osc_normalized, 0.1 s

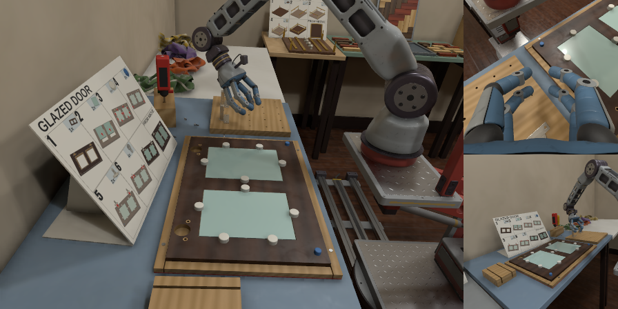R 717 -121 924, -57 43 -69, 60 80 0, 26, tips 18 -21 147, 18 21 147, -18 21 146, -18 -21 147. Base. Camera 800 875 1356, -3 -85 -53, -100 0 5

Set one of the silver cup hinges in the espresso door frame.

[0.057, -0.038, 0.010, -0.033, -0.060, 0.090, 0.59, 0.000, 0.000, 0.000, 0.000, 0.000, 0.000, 0.000, 0.000, 0.000, 0.000, 0.000, 0.000, 0.000, 0.000, 0.000]
